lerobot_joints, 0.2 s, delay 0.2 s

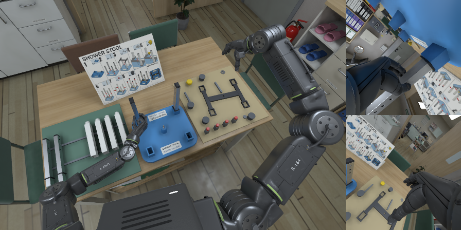R joints 119 62 -102 76 97 -70 5, 595 -401 1149, 0 0 -100, 99 16 0, 81, tips 13 -10 103, 18 89 104, 3 90 105, -11 90 102, -24 88 86. L joints 42 34 -80 100 -56 -38 16, 576 32 875, 99 13 1, -13 99 2, 15, tips 13 -26 104, 19 -54 105, 5 -53 105, -9 -36 47, -18 -35 43. Torso joints 702. Base. Camera 130 -31 1683, 45 -13 -88, -24 -97 2
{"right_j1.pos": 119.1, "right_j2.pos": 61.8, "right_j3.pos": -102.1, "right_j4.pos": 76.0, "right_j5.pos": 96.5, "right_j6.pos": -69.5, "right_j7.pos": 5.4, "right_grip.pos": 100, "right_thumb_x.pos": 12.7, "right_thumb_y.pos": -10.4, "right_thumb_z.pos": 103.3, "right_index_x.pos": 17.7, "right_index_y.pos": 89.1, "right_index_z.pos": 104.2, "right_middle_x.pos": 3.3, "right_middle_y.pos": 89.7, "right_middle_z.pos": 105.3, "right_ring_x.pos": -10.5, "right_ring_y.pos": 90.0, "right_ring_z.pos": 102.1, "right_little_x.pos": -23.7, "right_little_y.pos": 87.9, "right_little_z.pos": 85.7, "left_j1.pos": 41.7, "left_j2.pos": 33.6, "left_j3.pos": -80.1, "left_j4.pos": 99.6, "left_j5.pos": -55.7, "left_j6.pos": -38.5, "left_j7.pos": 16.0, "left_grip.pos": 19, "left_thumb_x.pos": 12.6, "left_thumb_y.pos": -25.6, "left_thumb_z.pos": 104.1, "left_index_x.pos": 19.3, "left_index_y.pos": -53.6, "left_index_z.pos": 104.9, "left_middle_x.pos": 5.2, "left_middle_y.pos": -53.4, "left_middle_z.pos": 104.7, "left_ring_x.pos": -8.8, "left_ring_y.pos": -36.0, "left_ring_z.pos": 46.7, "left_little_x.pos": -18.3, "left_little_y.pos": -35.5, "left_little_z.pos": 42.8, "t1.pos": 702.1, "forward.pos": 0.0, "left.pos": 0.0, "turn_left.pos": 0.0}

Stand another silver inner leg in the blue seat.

{"right_j1.pos": 119.1, "right_j2.pos": 61.8, "right_j3.pos": -102.1, "right_j4.pos": 76.0, "right_j5.pos": 96.5, "right_j6.pos": -69.5, "right_j7.pos": 5.4, "right_grip.pos": 100, "right_thumb_x.pos": 12.5, "right_thumb_y.pos": -10.3, "right_thumb_z.pos": 103.3, "right_index_x.pos": 17.8, "right_index_y.pos": 89.0, "right_index_z.pos": 104.3, "right_middle_x.pos": 3.3, "right_middle_y.pos": 89.6, "right_middle_z.pos": 105.3, "right_ring_x.pos": -10.6, "right_ring_y.pos": 89.9, "right_ring_z.pos": 102.2, "right_little_x.pos": -23.7, "right_little_y.pos": 87.8, "right_little_z.pos": 85.8, "left_j1.pos": 41.8, "left_j2.pos": 33.8, "left_j3.pos": -80.1, "left_j4.pos": 100.2, "left_j5.pos": -55.2, "left_j6.pos": -38.7, "left_j7.pos": 15.5, "left_grip.pos": 27, "left_thumb_x.pos": 12.8, "left_thumb_y.pos": -22.5, "left_thumb_z.pos": 104.3, "left_index_x.pos": 19.3, "left_index_y.pos": -56.5, "left_index_z.pos": 104.9, "left_middle_x.pos": 5.2, "left_middle_y.pos": -56.1, "left_middle_z.pos": 104.8, "left_ring_x.pos": -9.0, "left_ring_y.pos": -36.2, "left_ring_z.pos": 46.3, "left_little_x.pos": -18.0, "left_little_y.pos": -34.9, "left_little_z.pos": 43.2, "t1.pos": 702.1, "forward.pos": 0.1, "left.pos": -0.1, "turn_left.pos": 0.0}
